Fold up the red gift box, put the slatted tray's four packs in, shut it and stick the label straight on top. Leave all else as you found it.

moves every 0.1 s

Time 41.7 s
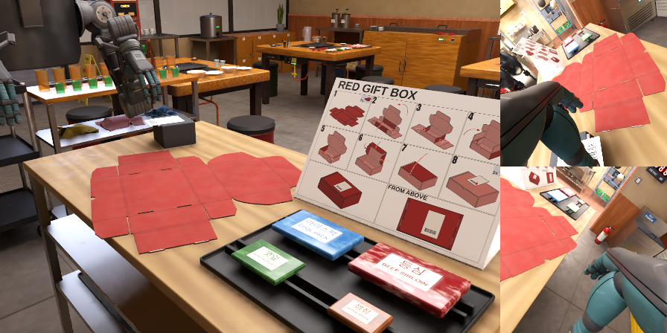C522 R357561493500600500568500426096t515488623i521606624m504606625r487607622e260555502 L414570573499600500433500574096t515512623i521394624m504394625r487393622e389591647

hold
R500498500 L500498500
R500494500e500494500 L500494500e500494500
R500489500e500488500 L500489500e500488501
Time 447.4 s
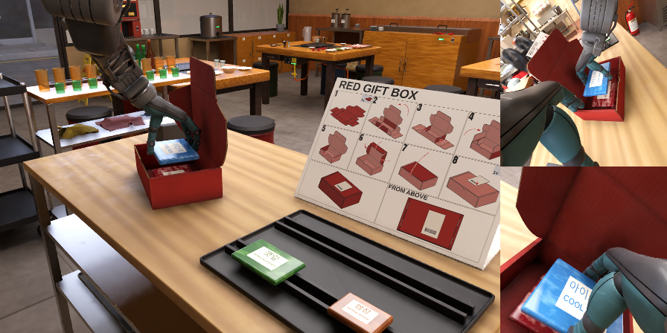C522 R452586502500600500593500537091t515492624i521599626m504597625r487597622e442495412 L408553542500600500417500555096t515513623i524396625m506393625r490460566e360474638

R500529501
R500527499
R500524500
R500519500
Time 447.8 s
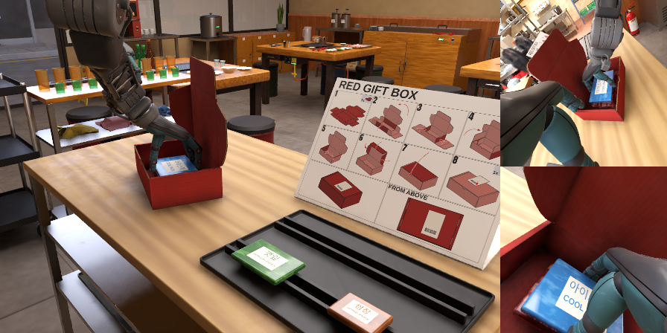C522 R452598502500600500593500537091t515492624i521599626m504597625r487597622e441499417 L408553542500600500417500555096t515513623i524396625m506393625r490460566e360474638

R500514500i499489502m500492500r501495501
hold
R500502500
hold
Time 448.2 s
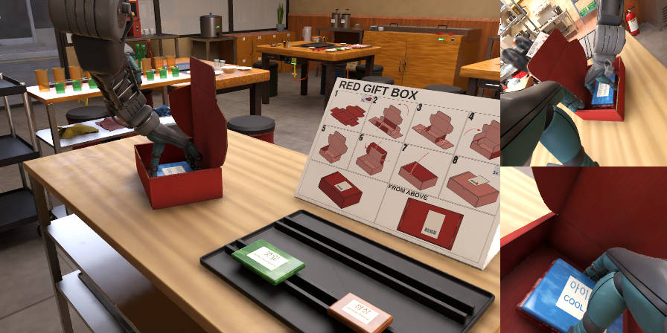C522 R452602502500600500593500537092t515492624i521600626m504597625r488597622e441500419 L408553542500600500417500555096t515513623i524396625m506393625r490460566e360474638

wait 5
Rt500521503i500492502m500494501r500497500
Rt500506501i500498500m500498500r500499500
Rt500499500i500502500m500501500r500501500
Rt500497500i500504499m500504500r500503500
Rt500496499i500508497m500507500r500506500
Rt500495498i500511495m500512498r500510499
Rt500497498i500508496m500508498
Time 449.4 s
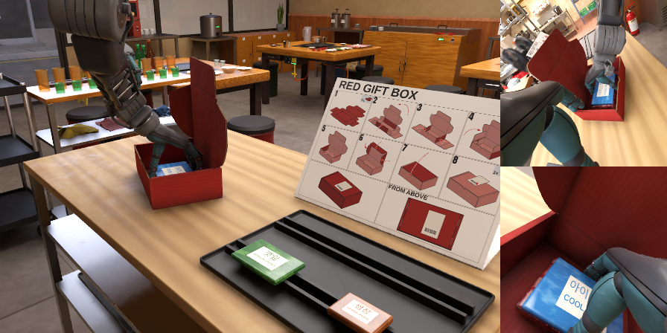C522 R452602502500600500593500537096t515486622i521604625m504605625r487604622e441500419 L408553542500600500417500555096t515513623i524396625m506393625r490460566e359474638

Rt500499499i500504498m500504499r500505499
R500496500r500502499
R500480500
R500464498
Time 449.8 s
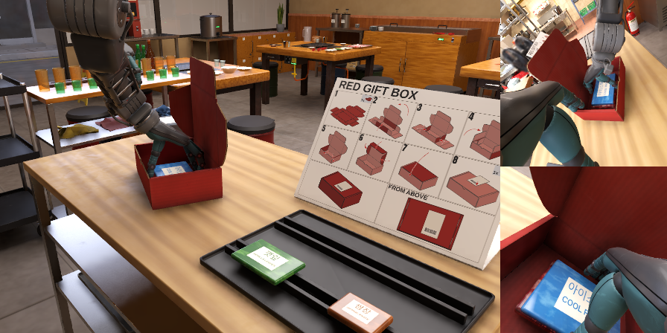C522 R452599502500600500593500537096t515485621i521604625m504609624r487609620e441499417 L408553542500600500417500555096t515513623i524396625m506393625r490460566e359474638

R500457491
R502459482
R506467468
R509477456
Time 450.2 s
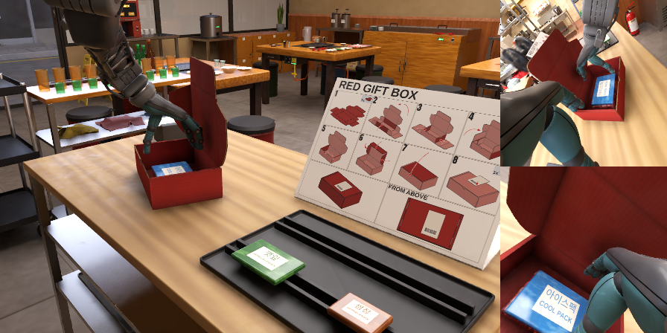C522 R452583497500600500593500537096t515485621i521604625m504609624r487609620e445489406 L408553542500600500417500555096t515513623i524396625m506393625r490460566e359474638

R512485449
R514491448
R515496448
R516498448
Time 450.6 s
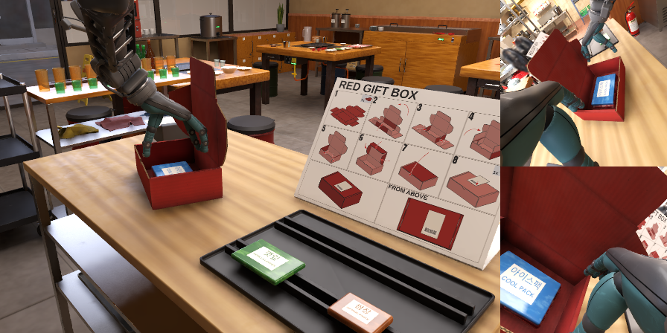C522 R458577473500600500593500537096t515485621i521604625m504609624r487609620e457473394 L408553542500600500417500555096t515513623i524396625m506393625r490460566e359474638

R516499448
R516499448
R516499449e536470498
R518499449500499500500e537474503
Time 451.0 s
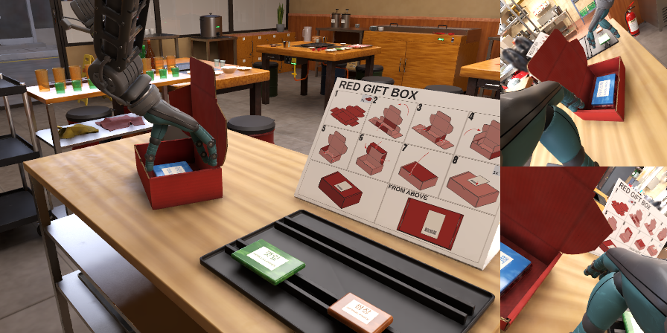C522 R464577454500600500593500537096t515485621i521604625m504609624r487609620e471459391 L408553542500600500417500555096t515513623i524396625m506393625r490460566e359473638

R523500450500497499500
R526501452500496500500
R530502456500494500500
R535503460500492500500
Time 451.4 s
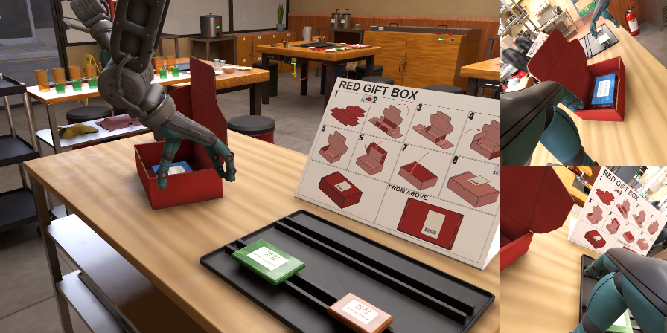C522 R476577431500600501591500543096t515485621i521604625m504609624r487609620e484449393 L408553542500600500417500555096t515513623i524396625m506393625r490460566e359474638

R539504463499490500500
R542505467499489500500
R543506470500489500500
R541508471500489500500
